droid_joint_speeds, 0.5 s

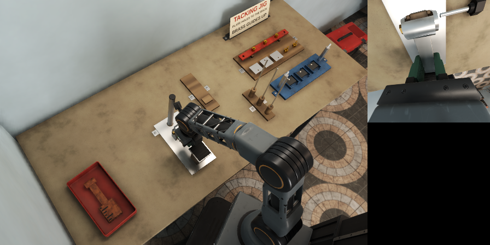R joints 20 14 115 -9 52 11, 422 -157 84, -5 -12 -99, -42 -90 13, 24. Torso joints 414. Base. Camera 295 304 1088, 16 -45 -88, -88 -47 8

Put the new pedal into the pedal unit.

[0.09, 0.02, 0.03, 0.22, -0.09, -0.22, 1.00, 0.000, 0.000, 0.000, 0.000]
